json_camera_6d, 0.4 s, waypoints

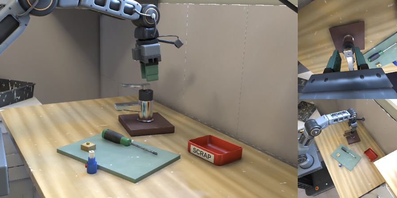R 3 -75 1187, 8 96 28, 31 24 -92, 39. Camera 1244, 2 -97 -25
{"arm": {"position": [0.003, -0.075, 1.187], "rotation": [0.947, -0.159, 0.278, 0.311, 0.244, -0.919], "gripper": 0.039}}

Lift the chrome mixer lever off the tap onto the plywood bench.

{"arm": {"position": [0.004, -0.050, 1.193], "rotation": [0.950, -0.155, 0.270, 0.302, 0.244, -0.922], "gripper": 0.039}}
